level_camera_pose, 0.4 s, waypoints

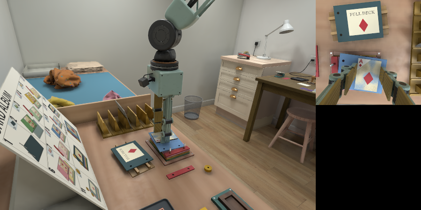R 25 364 586, 0 100 0, -36 0 93, 60. Base. Camera 1218, 1 40 92, 100 -3 0
R506591397500600500464500593060 B500500500

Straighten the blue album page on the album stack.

R506589397500600500464500593058
